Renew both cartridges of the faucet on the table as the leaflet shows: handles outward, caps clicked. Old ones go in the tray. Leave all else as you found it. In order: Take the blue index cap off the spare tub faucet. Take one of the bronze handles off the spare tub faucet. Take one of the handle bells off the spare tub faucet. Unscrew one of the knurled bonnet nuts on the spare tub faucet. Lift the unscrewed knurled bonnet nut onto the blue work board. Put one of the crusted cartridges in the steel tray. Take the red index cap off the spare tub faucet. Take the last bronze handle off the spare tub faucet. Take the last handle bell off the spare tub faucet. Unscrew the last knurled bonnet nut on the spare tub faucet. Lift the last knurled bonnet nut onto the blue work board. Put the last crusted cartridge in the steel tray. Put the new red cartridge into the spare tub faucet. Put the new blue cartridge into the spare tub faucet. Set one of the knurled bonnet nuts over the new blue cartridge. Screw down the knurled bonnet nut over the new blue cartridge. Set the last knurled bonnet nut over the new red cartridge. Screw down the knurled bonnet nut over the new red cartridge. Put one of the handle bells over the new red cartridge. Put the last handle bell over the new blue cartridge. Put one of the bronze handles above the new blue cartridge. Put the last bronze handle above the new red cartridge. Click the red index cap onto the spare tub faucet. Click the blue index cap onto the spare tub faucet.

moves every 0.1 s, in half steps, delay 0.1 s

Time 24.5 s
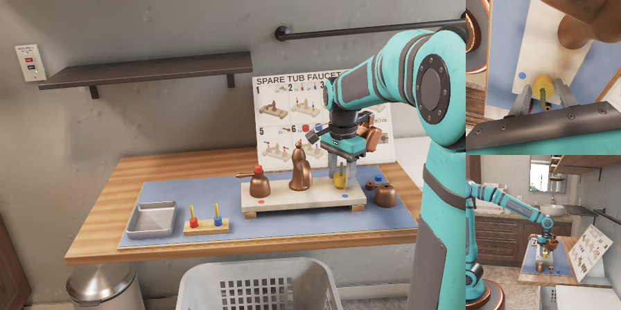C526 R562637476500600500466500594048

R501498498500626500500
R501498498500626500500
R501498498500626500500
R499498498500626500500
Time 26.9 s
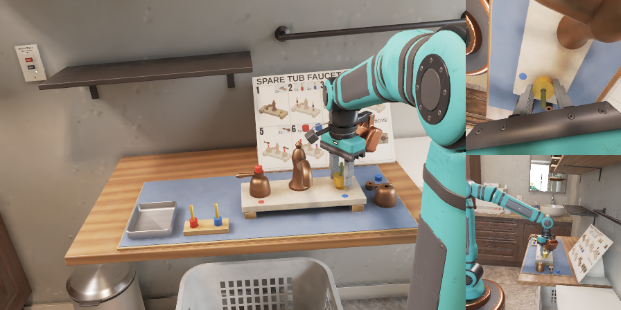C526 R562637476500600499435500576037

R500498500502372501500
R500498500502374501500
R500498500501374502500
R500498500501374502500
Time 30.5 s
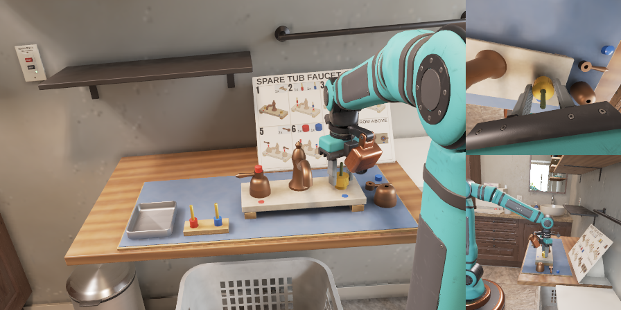C526 R562637476499600500589501545037

R501498498500400500500
R501498498500380500500
R501498498500374500500
R501498498502374501500
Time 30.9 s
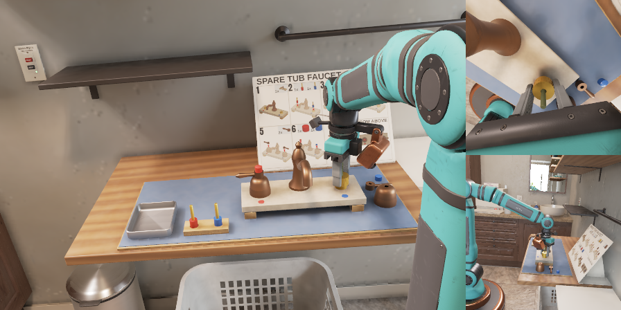C526 R562637476500600500543501590037

R501498498502374501500
R501498498502374501500
R500498500502374501500
R500498500502374501500
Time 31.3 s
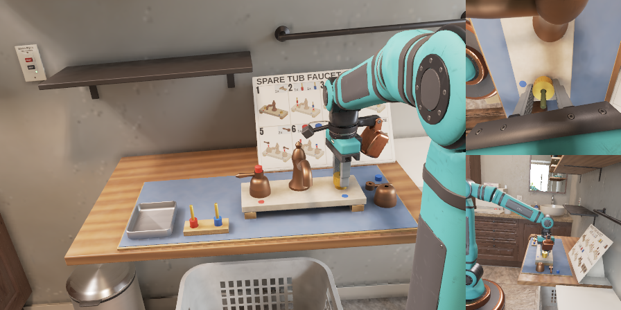C526 R562637476500600499468500595037

R500498500502374501500
R500498500502372501500
R500498500502372501500
R500498500502372501500
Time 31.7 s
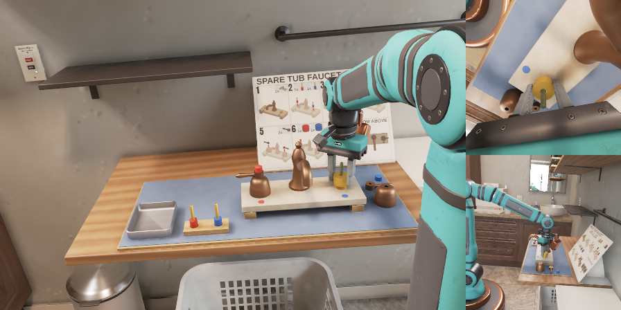C526 R562637476500600499411500545037

R500498500502374501500
R500498500501374502500
R500498500501382502500
R500498500501416502500
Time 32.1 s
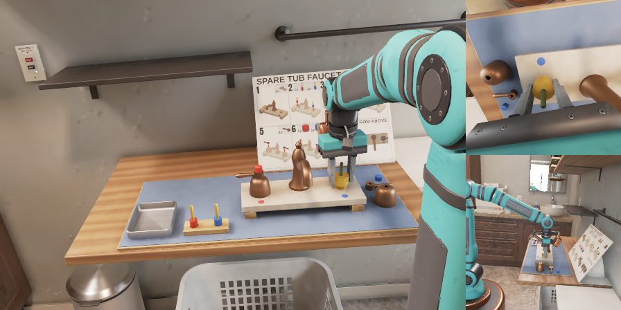C526 R562637476501600500404500470037

hold
hold
hold
hold
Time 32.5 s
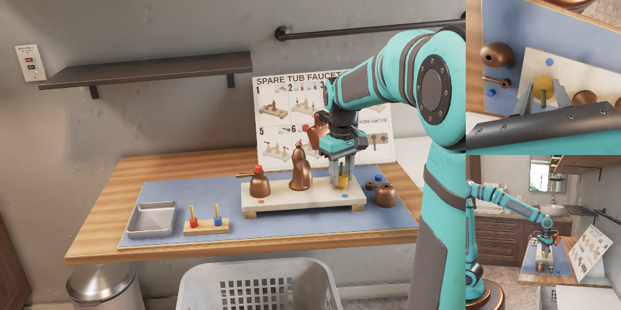C526 R562637476500600500412500453037

R498498499500516500511
R498498499500536500500
R500498500499570502500
R501498498499600502500
R501498498500620500500
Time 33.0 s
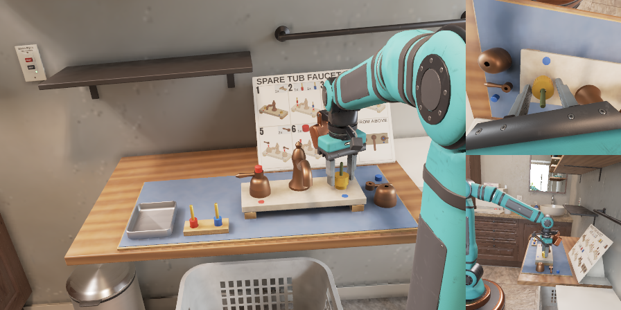C526 R562637476500600500402500478048

R499498498500626500500
R498498499500626500500
R501498498500626500500
R501498498501626498500
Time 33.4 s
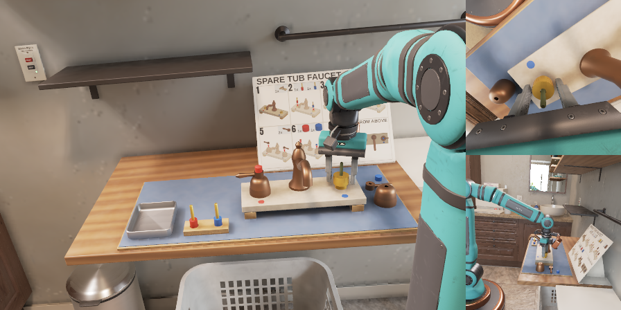C526 R562637476499600500414500552048

R501498498501626498500
R498498499500626500500
R500498500500626500500
R501498498500626500500
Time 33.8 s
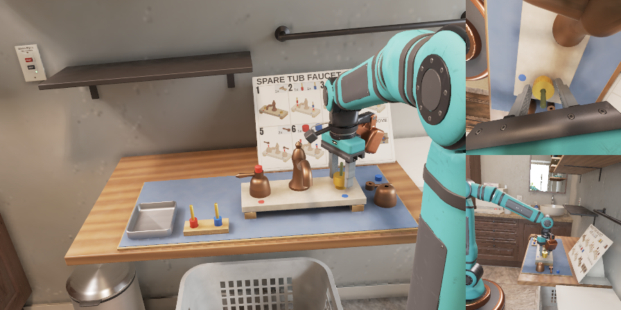C526 R562637476500600500475500597048

R501498498500626500500
R499498498500626500500
R499498498500628500500
R501498498498628499500
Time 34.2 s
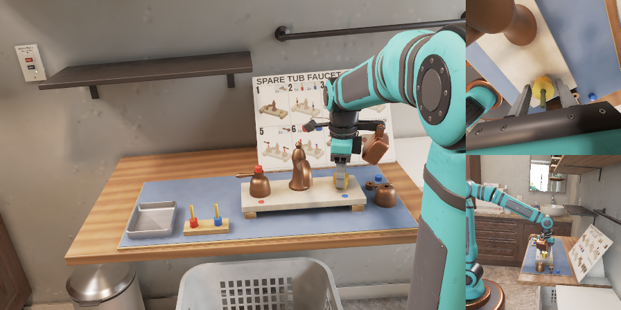C526 R562637476500600501550500587048

R501496498499620502500
R500498500499582502500
R501498498500542500500
R501498498
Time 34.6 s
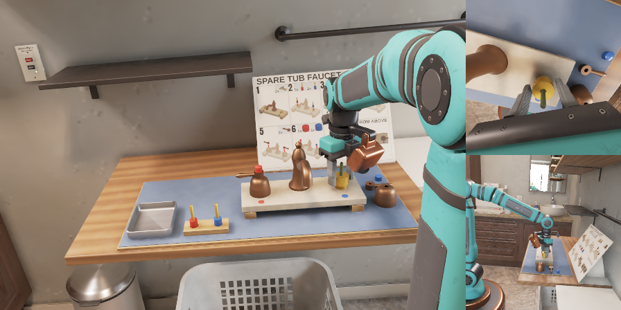C526 R562637476500600500592500540048

hold
hold
R499498498500484500460
R499498498500464500460
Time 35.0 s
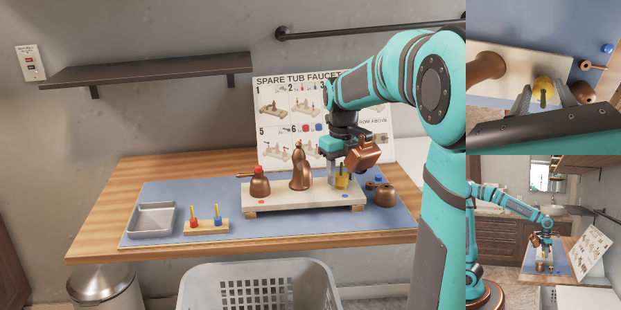C526 R562637476500600500593500538048

R501498498500430500460
R501498498500400500490
R501498498500380500490
R501498498500374500490
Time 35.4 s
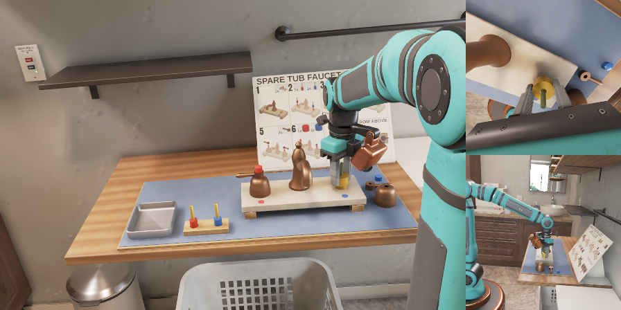C526 R562637476500600500567500574037

R500498500500374500500
R500498500500374500500
R500498500500374500500
R500498500500374500500
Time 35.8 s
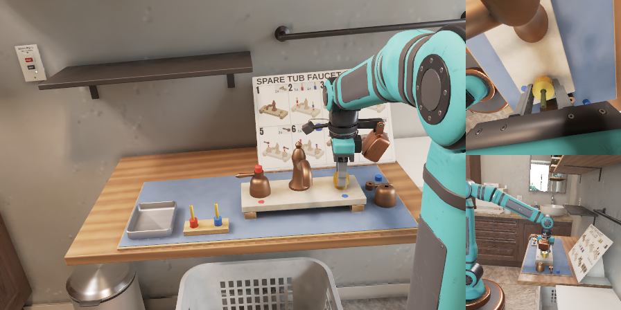C526 R562637476500600500496500600037

R500498500500374500500
R500498500500372500500
R500498500500372500500
R500498500500374500500
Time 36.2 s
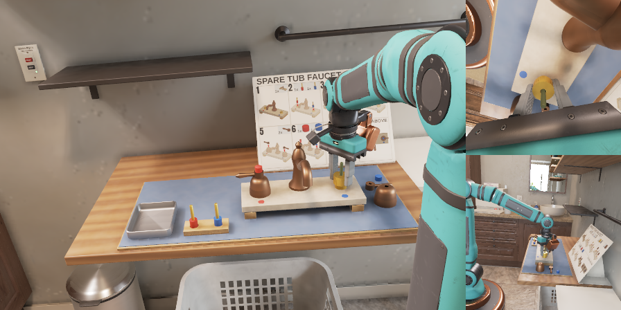C526 R562637476500600500427500569037

R500498500500374500500
R500498500500374500500
R500498500500372500500
R500498500500380500500
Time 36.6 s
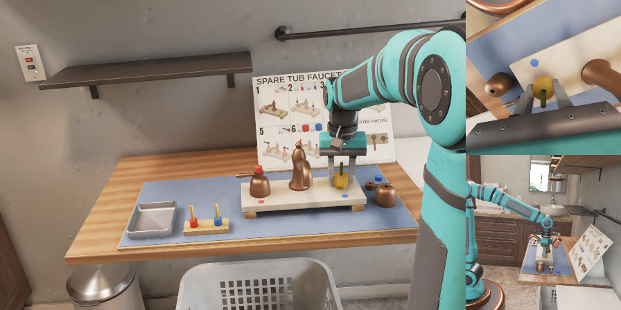C526 R562637476500600500400500498037

R500498500500416500500
hold
R500500500500488500500
hold
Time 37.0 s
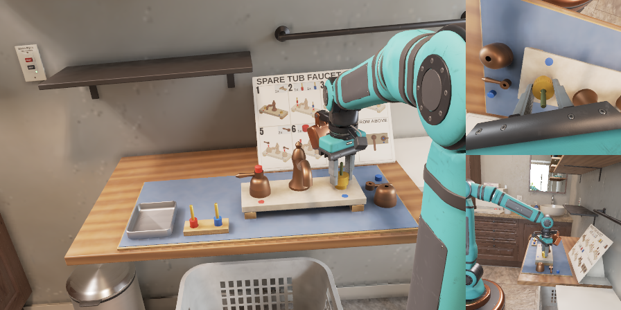C526 R562637476500600500412500453037

hold
R500500500500516500511
R500500500500536500500
R500500500500572500500
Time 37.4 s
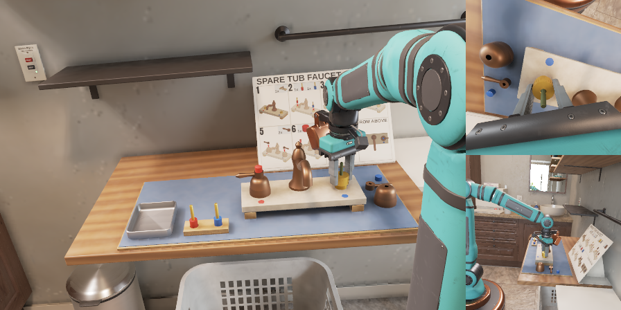C526 R562637476500600500410500457047

R499498498500600500500
R499496498500620500500
R499496498500626500500
R501498498500626500500
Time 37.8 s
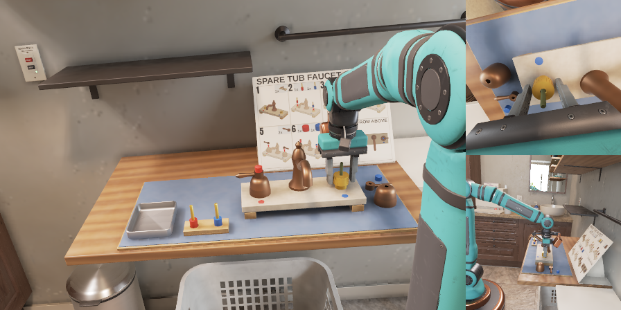C526 R562637476500600500401500515048

R501498498500626500500
R501498498500626500500
R501498498500626500500
R501498498500626500500
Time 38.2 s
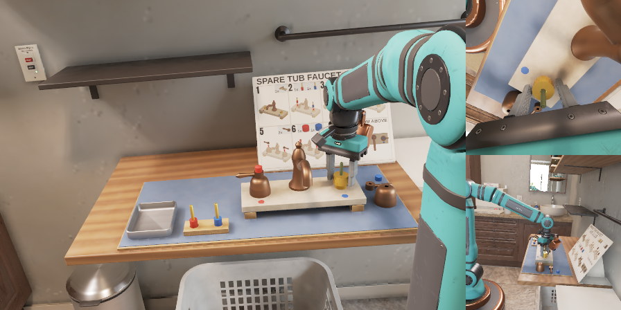C526 R562637476499600500440500580048

R499498498500626500500
R498498499500628500500
R498498499498628499500
R501498498498626499500
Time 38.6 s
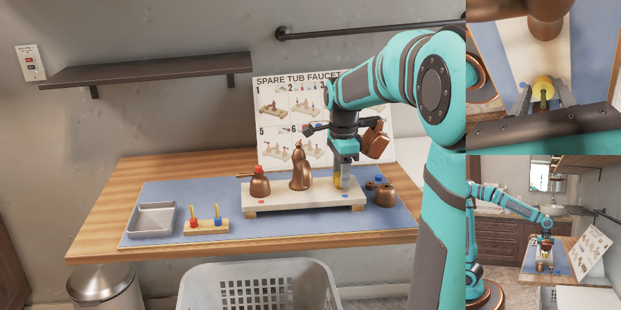C526 R562637476499600500514500599048

R501498498498626499500
R501496498500626500500
R501496498500620500500
R501498498500584500500
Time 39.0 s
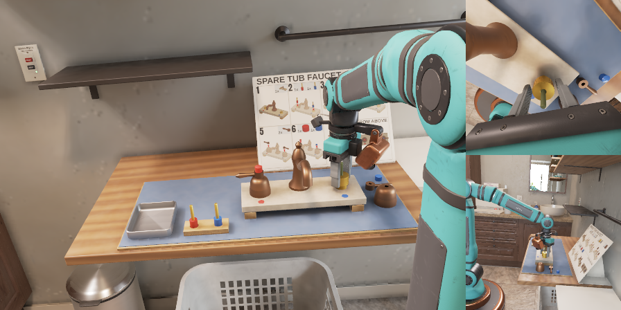C526 R562637476500600500579500561048

hold
hold
hold
hold
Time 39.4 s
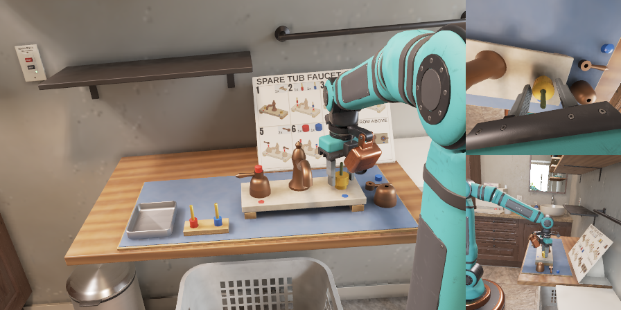C526 R562637476500600500593500538048

R500498500500484500460
R500498500500464500460
R499498498500430500460
R501498498502402501490
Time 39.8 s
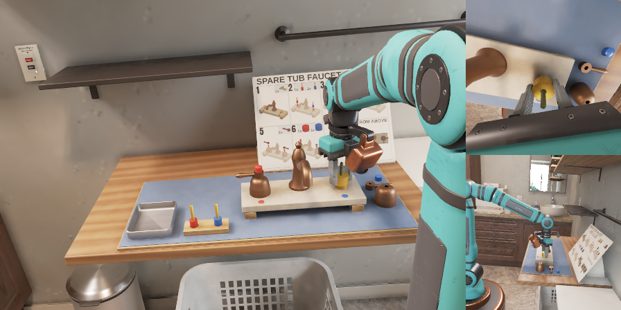C526 R562637476500600500587500549037

R501498498502382501490
R501498498500374500490
R501498498500372500500
R501498498500374500500
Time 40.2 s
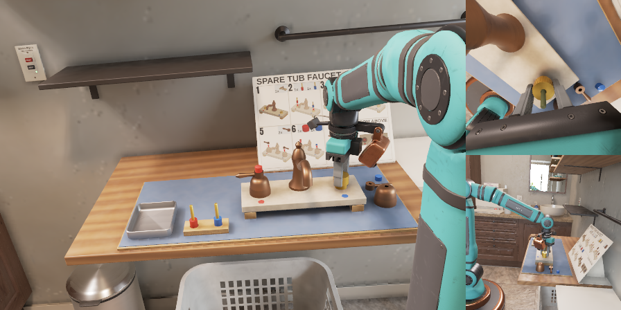C526 R562637476500600500534500594037

R500498500500374500500
R500498500502374501500
R500498500502374501500
R500498500502374501500
